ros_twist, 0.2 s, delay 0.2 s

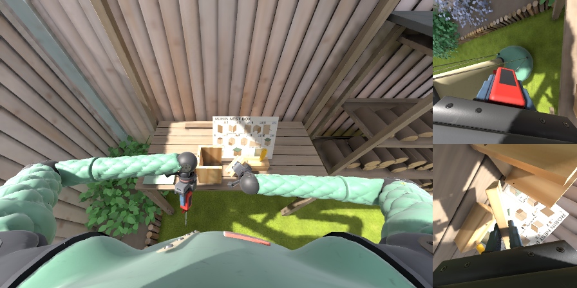R 542 -126 926, 78 9 -61, 36 74 57, 15. L 346 144 940, -46 11 -88, 80 -37 -46, 42. Base. Head 0 52. Camera 136 0 1643, 61 0 -79, 0 -100 0

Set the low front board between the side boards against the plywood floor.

right_twist: {linear: {x: 0.091, y: 0.065, z: 0.062}, angular: {x: -0.55, y: 0.60, z: 0.43}}
right_gripper: {position: 0.000}
left_twist: {linear: {x: -0.047, y: -0.035, z: -0.185}, angular: {x: -0.37, y: -0.39, z: -0.81}}
left_gripper: {position: 0.032}
cmd_vel: {linear: {x: 0.000, y: 0.000}, angular: {z: 0.00}}
head: {pan: 0.00, tilt: 0.00}
